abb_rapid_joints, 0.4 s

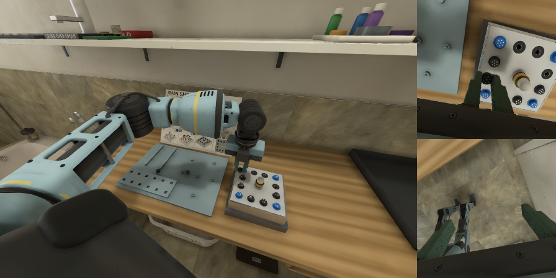R joints 30 115 17 123 -55 96 -143, 315 -386 316, 0 0 -100, 0 -100 0, 110. L joints 116 31 -93 94 91 -89 77, 523 139 135, 4 1 -100, 23 -97 0, 16. Torso joints 449. Base. Head 32 36. Camera 163 47 519, 69 43 -59, 53 -85 0
T_ROB_R: MoveAbsJ [29.6,115.0,17.0,123.3,-55.3,95.9,-142.9], vmax, fine, tool0;
T_ROB_R: g_MoveTo 110.0;
T_ROB_L: MoveAbsJ [115.7,30.9,-92.7,94.3,91.0,-88.8,76.7], vmax, fine, tool0;
T_ROB_L: g_MoveTo 16.4;
Set_torso [448.7];
Set_base [0.0,0.0,0.0];
Set_head [32.0,35.9];

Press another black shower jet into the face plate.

T_ROB_R: MoveAbsJ [29.1,114.9,16.8,123.4,-55.6,95.5,-143.0], vmax, fine, tool0;
T_ROB_L: MoveAbsJ [115.7,14.3,-92.8,77.8,91.1,-88.6,76.4], vmax, fine, tool0;
T_ROB_L: g_MoveTo 0.5;
Set_torso [450.5];
